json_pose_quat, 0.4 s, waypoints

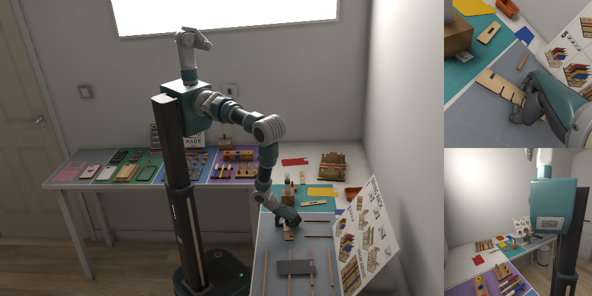R 143 -489 -5, -2 0 -100, 75 -66 -1, 20, tips 16 22 106, 17 71 106, 6 43 71, -10 41 64, -21 39 57. Base. Camera -796 -1478 1115, 49 74 -46, 80 -59 -11
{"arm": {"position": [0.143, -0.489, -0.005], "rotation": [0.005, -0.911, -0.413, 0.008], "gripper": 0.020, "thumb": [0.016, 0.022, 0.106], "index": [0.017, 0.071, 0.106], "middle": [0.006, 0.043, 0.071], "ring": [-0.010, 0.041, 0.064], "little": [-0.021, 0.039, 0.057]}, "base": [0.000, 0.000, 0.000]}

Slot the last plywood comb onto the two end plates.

{"arm": {"position": [0.143, -0.489, -0.003], "rotation": [0.003, -0.911, -0.413, 0.003], "gripper": 0.005, "thumb": [0.018, 0.035, 0.102], "index": [0.019, 0.057, 0.103], "middle": [0.006, 0.044, 0.067], "ring": [-0.010, 0.041, 0.059], "little": [-0.020, 0.040, 0.054]}, "base": [0.000, -0.001, 0.001]}
